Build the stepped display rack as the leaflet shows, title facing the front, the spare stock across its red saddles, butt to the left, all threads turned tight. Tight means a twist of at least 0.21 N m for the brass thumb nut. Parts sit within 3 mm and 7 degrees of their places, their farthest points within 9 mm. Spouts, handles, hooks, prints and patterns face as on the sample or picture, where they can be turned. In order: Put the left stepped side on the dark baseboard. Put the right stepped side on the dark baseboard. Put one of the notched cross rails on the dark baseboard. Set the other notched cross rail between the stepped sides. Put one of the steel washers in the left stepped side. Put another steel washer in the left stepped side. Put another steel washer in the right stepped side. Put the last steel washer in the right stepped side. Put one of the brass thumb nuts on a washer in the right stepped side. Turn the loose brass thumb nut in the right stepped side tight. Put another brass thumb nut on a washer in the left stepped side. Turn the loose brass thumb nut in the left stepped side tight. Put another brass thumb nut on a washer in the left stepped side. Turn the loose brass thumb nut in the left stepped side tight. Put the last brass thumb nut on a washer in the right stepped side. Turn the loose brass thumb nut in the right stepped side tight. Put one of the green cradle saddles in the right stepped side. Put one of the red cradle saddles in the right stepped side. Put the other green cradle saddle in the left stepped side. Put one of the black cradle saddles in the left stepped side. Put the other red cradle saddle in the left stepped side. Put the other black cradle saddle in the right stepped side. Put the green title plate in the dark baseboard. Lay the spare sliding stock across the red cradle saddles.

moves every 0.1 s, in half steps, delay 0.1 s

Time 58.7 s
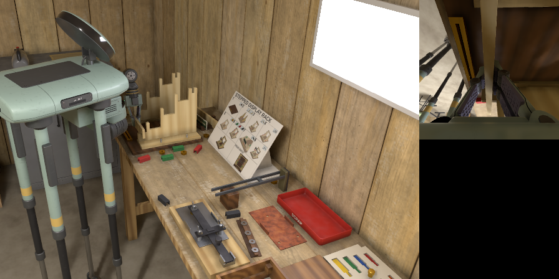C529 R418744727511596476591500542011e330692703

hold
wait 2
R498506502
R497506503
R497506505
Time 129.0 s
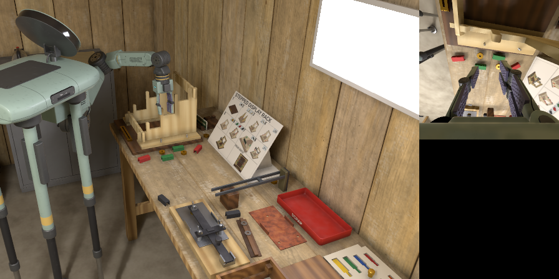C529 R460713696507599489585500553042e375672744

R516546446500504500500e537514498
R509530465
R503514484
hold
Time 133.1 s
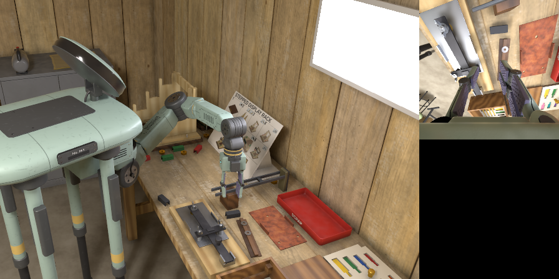C529 R533722552503599487598500518042e480676633

R516520501
R531540500
R543558501
R543570501
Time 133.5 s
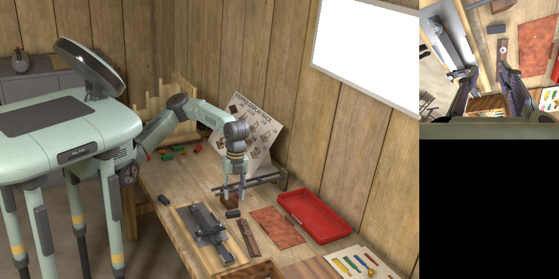C529 R536726552502599486598500518042e482678632

R535568501
R520554500
R508532500
R502516500
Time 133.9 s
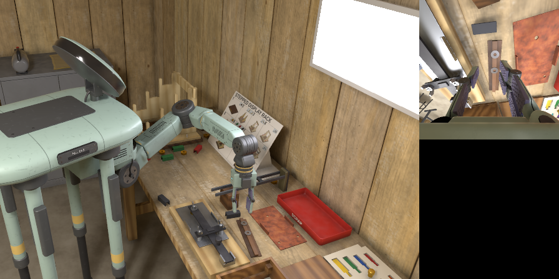C529 R544740552502599486598500518042e487684631

hold
R500500500500502500500
hold
hold
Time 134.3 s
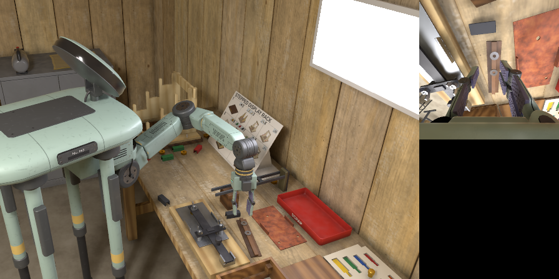C529 R544742552502599486599500517042e487685631

R503510503e501512504
R507522508
R510536510
R512544511
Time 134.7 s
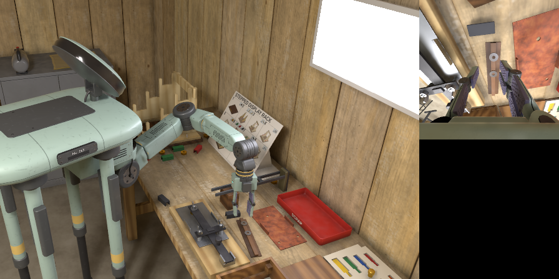C529 R545744553502599486599500517042e488687632

R510530510
R507514508500500500490
R503508503
R502512500
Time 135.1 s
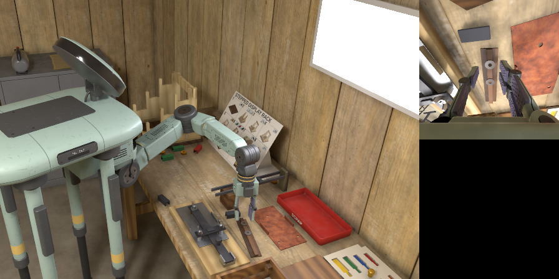C529 R547751555502599486599500517042e488690633

R500518500
R500524500
R500524500
R500518500
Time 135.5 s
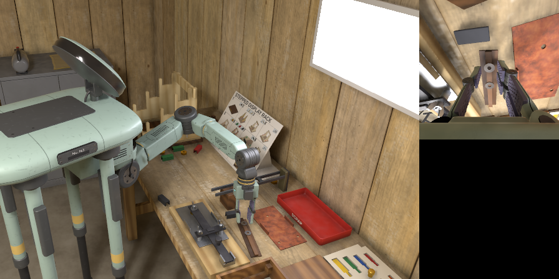C529 R547755555502599486599500517032e488692633

hold
hold
R500500500500500500484
hold
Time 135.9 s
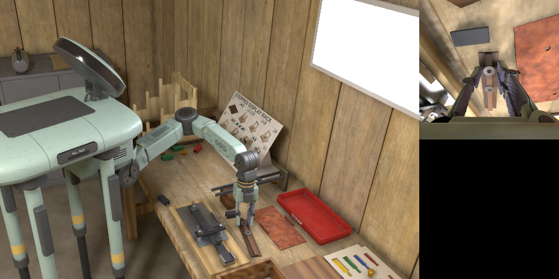C529 R547757555502599486599500517032e489693633

hold
hold
hold
hold
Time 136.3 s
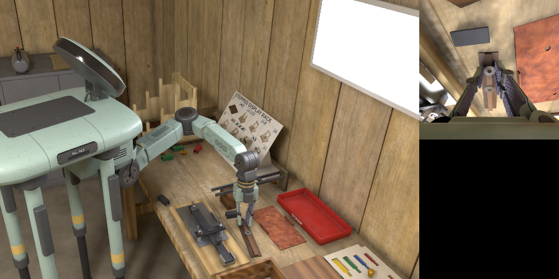C529 R547757555502599486599500517022e489693633

R500500500500500500492
hold
hold
hold
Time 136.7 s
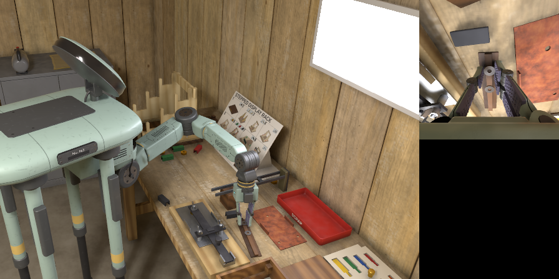C529 R547757555502599486599500517021e489693633

hold
R500488500
R500474500
R498470502
R496470507500506500500
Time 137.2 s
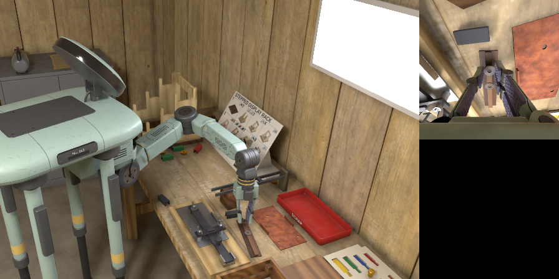C529 R547753555502599486599500517021e488692633

R490462520500516500500
R483450533500526500500
R476444546500532500500e466496527
R472448555500536500500
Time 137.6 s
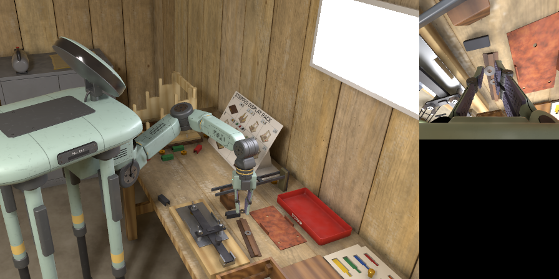C529 R544744560501599486600500503021e485689635

R469454559500536502500
R469456561500536502500
R469460561500536500500
R466462562502538500500
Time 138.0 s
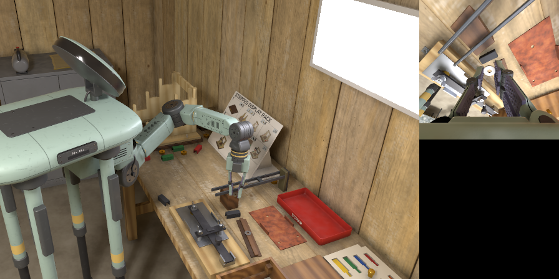C529 R537734573497599486597500476021e475689641

R466464564502536500500
R467466567502536502500e455492519
R465468568500538502500e447482517
R465470568500536500500e445482517
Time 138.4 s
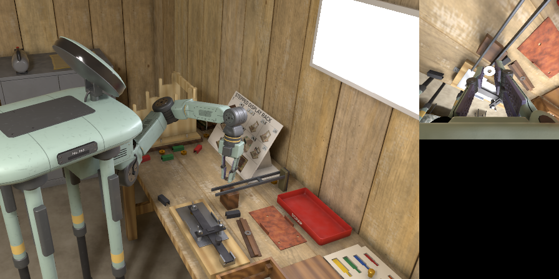C529 R530726587493599488587500450021e465688647

R462476574502536500500e437476515
R461486578502536500500e438482513
R461498586502538500500e432484512
R464508591500538500500e434494512
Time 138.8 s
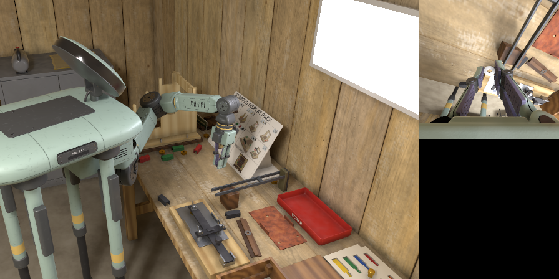C529 R521722603491599490570500428021e452684650

R466516591500536500500e437490507
R468520591502536500500e443502508
R471518590502536500500e450500506
R471518588500538500500e453496502
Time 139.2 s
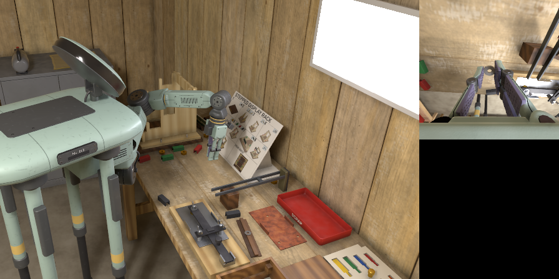C529 R514725623488599493548500412021e438683652

R471518586500538500500
R474516582502536500500e463502500
R474514582502538500500e466492497
R475512580502538500500e469500500
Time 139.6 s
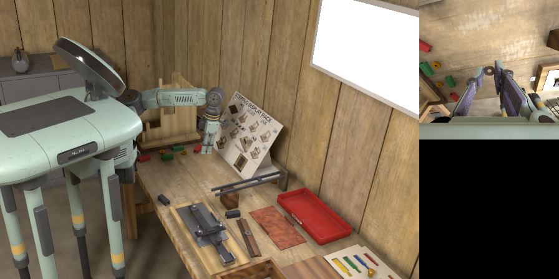C529 R508729641486599496522500403021e429684653

R475514580500538500500e471504500
R475514580500536500500e472494496
R477512581502536498500e476496497
R475512580502538498500
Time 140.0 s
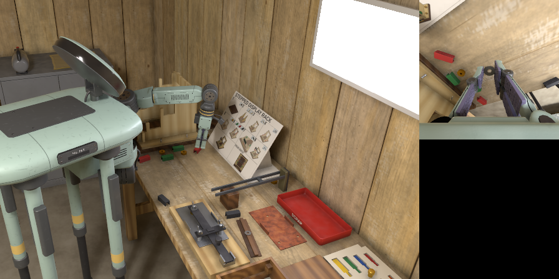C529 R502732659486599500495499400021e422683652

R475512580502538500500
R475512580502536500500
R477512579500536500500
R477512581500538500500
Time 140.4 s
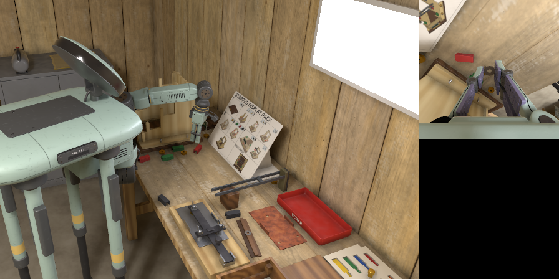C529 R497734677487599504468500405021e418686653

R477512579502538500500
R475512580502538500500
R477512579502536500500
R477514579502536500500
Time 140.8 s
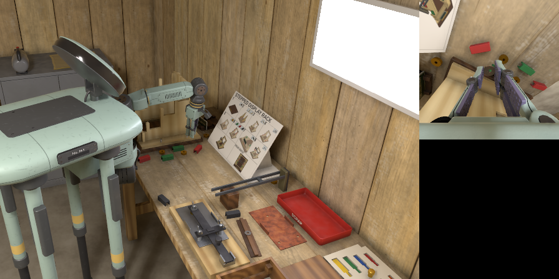C529 R491737694488599507443499418021e417690654

R477514579502536498500
R478514575500534498500
R483514560500526500500
R490512539502518500500
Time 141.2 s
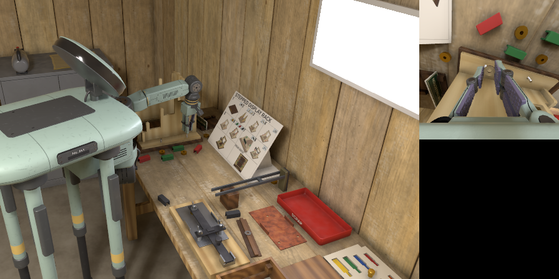C529 R486740711491599510424500435021e417693654

R496504518
hold
hold
hold
R502510500
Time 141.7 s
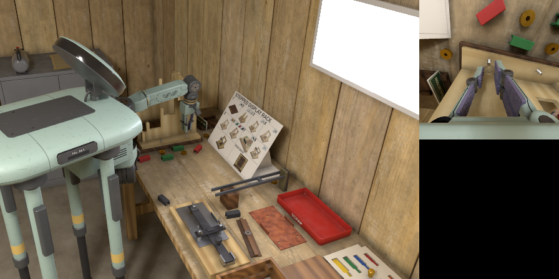C529 R485741714492599511421500439021e418694655

R502520500
R502526500
R500524502
R500520500
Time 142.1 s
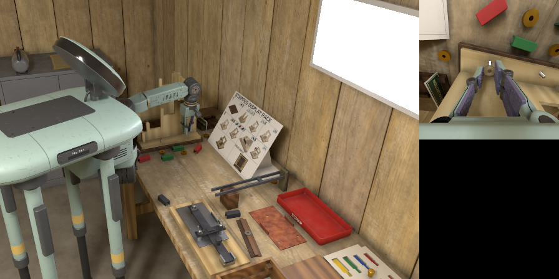C529 R486745714492599511421500439021e418695655

R500518500
R500516500
R500516500
R500514500
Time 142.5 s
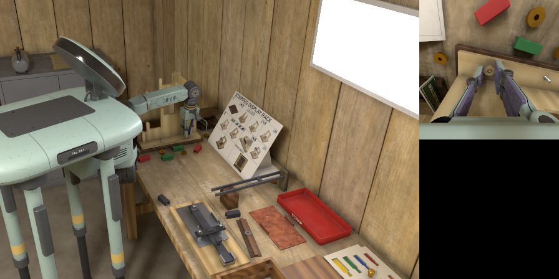C529 R486749714492599511421500439021e418697655

R500510500
R500506500
hold
hold
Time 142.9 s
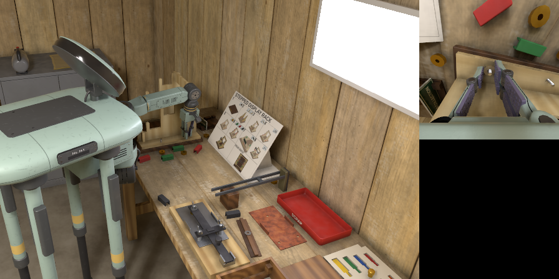C529 R486751714492599511421500439021e417698656

R500500500500500500511
hold
hold
hold
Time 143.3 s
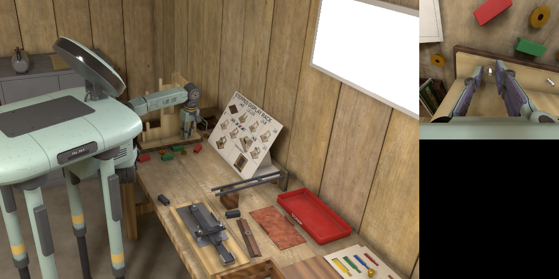C529 R486751714492599511421500439031e417698656

hold
hold
R500486498
R503470497500500500510
R503462497
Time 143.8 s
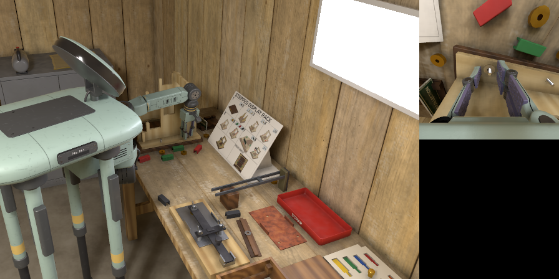C529 R486750714492599511421500439033e417698656

R506466493
R509476477500502500500
R515484458500504500500
R522486433500504500500
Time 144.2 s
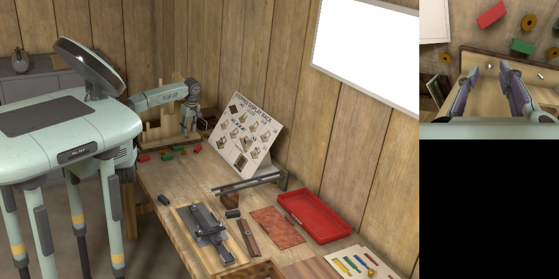C529 R487743712492599511420500439042e418694655

R529484410500506500500
R534484397500508500500
R535486395498506500500
R535486395498506502500e504494499
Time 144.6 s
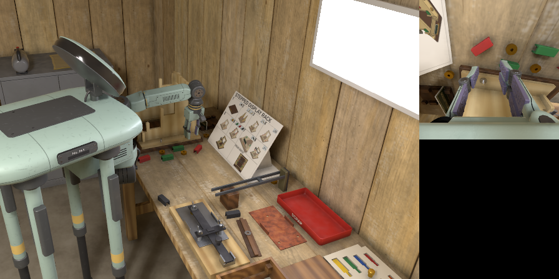C529 R493740694492599513418501443043e414691654

R535486393498508502500
R535488395498508500500
R535488395498506500500
R535488395498506500500
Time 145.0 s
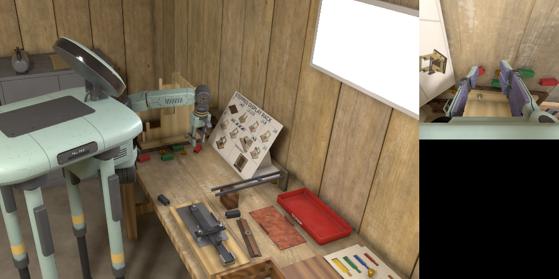C529 R500737671493599513415501448042e416689653

R535488395498508500500
R535486393498508500500
R535486395498508502500
R535486393498510502500
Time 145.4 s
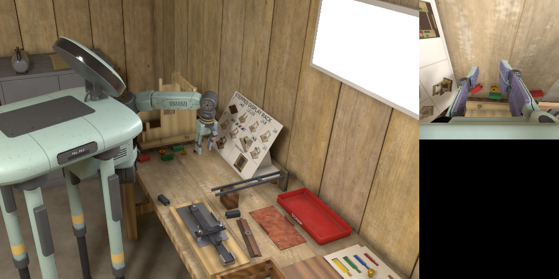C529 R508734649494599513412501452043e423685653

R532488396498512500500
R532490396498514500500
R532494396498514500500
R537496395500512500500
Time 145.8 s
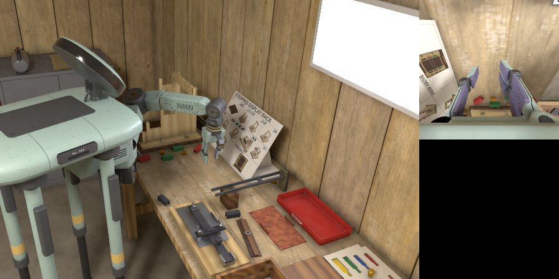C529 R515732626494599513408500460042e435681652

R537496395498510500500
R537498393498508500500
R536500397498508500500
R536500397498508500500
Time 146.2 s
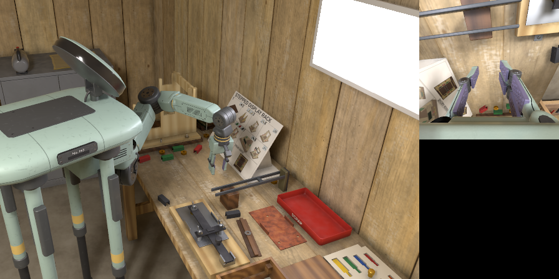C529 R523731603495599514406500467042e453677647

R537500393500506500500
R538502398500506500500
R538504398498508500500e585500449
R536506397498508498500e590528450
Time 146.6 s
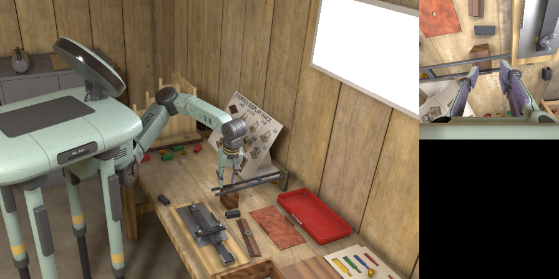C529 R531731580496599514404500472042e472674637

R536510397498506498500e588530443
R536514399498506500500e578516433
R536518397500508500500
R533528403500508500500
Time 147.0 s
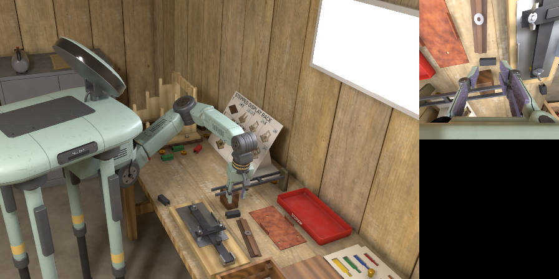C529 R539733558496599514403500477042e491678624

R530536418498506498500
R520536445498506498500
R511530468
R504516489
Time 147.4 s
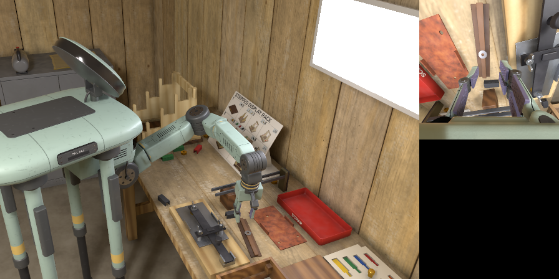C529 R546740540497599514402500482043e503681610

R502506498
hold
hold
R503510503
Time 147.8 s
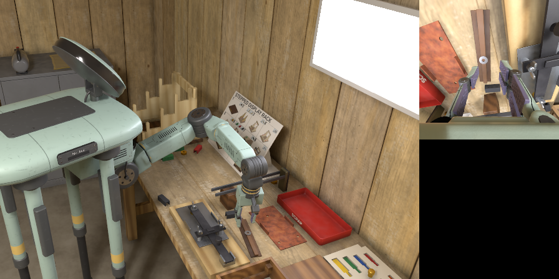C529 R546742538498599514402500483043e504682609

R507522504
R513536505
R517542506
R515532507
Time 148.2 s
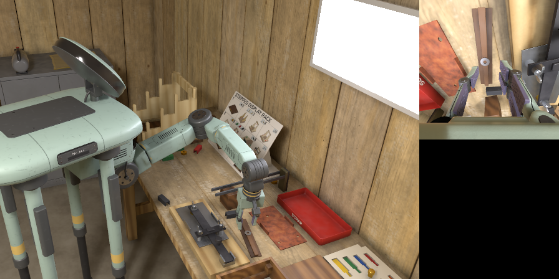C529 R548746539498599514401500483043e504684609

R509514504500500500490
R503506503
R502510500
R502520500
